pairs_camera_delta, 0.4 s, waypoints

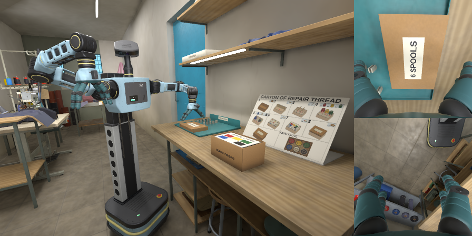R -336 -59 646, 5 98 21, 55 -20 81, 112, tips 19 -66 131, 19 66 131, -19 66 131, -19 -66 131. L 126 12 1275, 5 98 20, -91 13 -40, 112, tips 19 94 113, 19 -92 115, -19 -92 115, -19 92 115. Base. Camera 354, -5 -98 -20

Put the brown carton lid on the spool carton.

R: position x=+0 y=+0 z=+0 rotation rx=+0.0 ry=+0.0 rz=+0.0 | L: position x=+0 y=+12 z=+2 thumb thumb_x=+0 thumb_y=-5 thumb_z=+4 index index_x=+0 index_y=+4 index_z=+3 middle middle_x=+0 middle_y=+5 middle_z=+4 ring ring_x=+0 ring_y=-4 ring_z=+3 | base forward=+0 left=+0 turn_left=+0.0
